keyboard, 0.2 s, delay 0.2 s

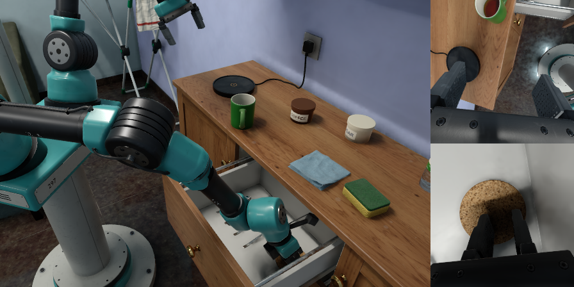R 207 804 544, 42 91 -4, 42 -23 -88, 28. L -89 317 985, 42 90 -12, -81 30 -50, 94. Camera 831, 0 60 80, 100 0 0

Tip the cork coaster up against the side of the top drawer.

R> a2 f1 s2 e1 j1
